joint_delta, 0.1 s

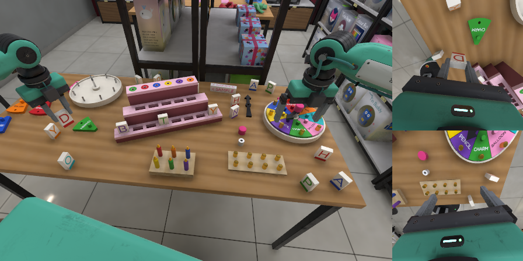R joints 95 32 -92 92 -86 91 -139, 627 -138 985, 0 -1 -100, 32 -95 0, 110. L joints 108 94 -105 107 90 -94 86, 431 585 966, -1 0 -100, 95 -31 -1, 37. Torso joints 602. Base. Camera 130 26 1391, 64 21 -74, 31 -95 0

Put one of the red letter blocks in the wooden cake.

R500500500501500500500500 L490441511510519503517491
